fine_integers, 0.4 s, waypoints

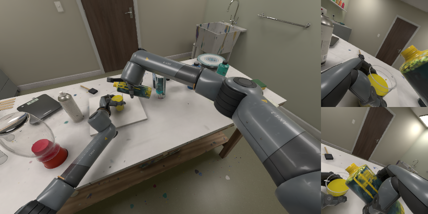R 705 97 1063, 19 12 -97, 98 -8 18, 56, tips 17 0 124, 26 72 125, 6 74 125, -15 75 121. L 719 204 979, 71 -54 -44, -61 -79 -2, 56, tips 16 2 124, 26 -70 125, 6 -71 124, -14 -67 121. Camera 131 -5 1495, 70 -5 -71, -7 -100 0
70510,9719,106286,22496,21054,3481,5616,1697,48,12400,2582,7211,12471,560,7418,12481,-1512,7534,12101,71895,20360,97868,22833,-7994,14362,5602,1642,221,12424,2560,-6988,12484,560,-7074,12411,-1441,-6748,12128

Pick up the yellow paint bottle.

70631,9266,106692,23707,21382,6433,4141,1662,1759,12504,2485,6041,12243,560,6746,12346,-1513,7145,12027,71887,20278,97876,22834,-7991,14351,9600,1736,1363,12210,2914,-10602,12418,560,-10498,12527,-1805,-10590,12083
